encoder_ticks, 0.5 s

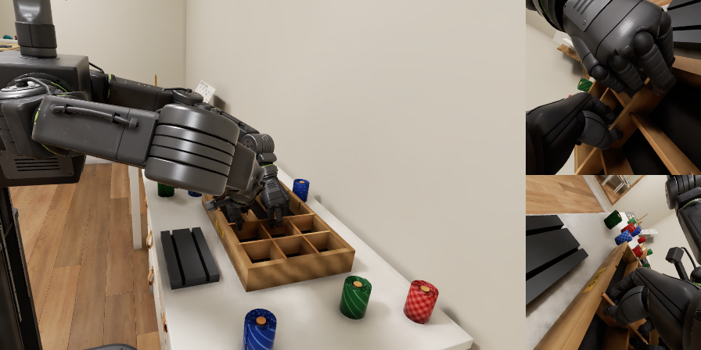R joints 100 53 -124 116 99 -24 -43, 451 -122 58, 24 3 -97, 0 100 3, 0, tips 12 31 104, 20 43 105, 5 43 105, -9 35 47, -18 35 42. L joints 79 7 -95 72 88 -44 -34, 545 -124 54, 24 2 -97, 3 100 3, 0, tips 13 -33 104, 20 -45 106, 5 -45 105, -8 -36 47, -18 -35 42. Torso joints 722. Base. Camera 204 -827 488, 36 86 -36, 93 -36 9
3185,2655,635,3373,3171,1773,1557,0,12,31,104,20,43,105,5,43,105,-9,35,47,-18,35,42,2952,2129,966,2867,3054,1552,1663,0,13,-33,104,20,-45,106,5,-45,105,-8,-36,47,-18,-35,42,722,0,0,2048

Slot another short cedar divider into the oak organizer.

3176,2652,632,3368,3164,1780,1556,1,15,53,94,17,31,101,4,32,99,-9,35,47,-18,35,42,2943,2125,964,2859,3051,1557,1658,0,15,-54,95,17,-32,100,4,-36,100,-8,-36,47,-18,-35,42,722,0,0,2048
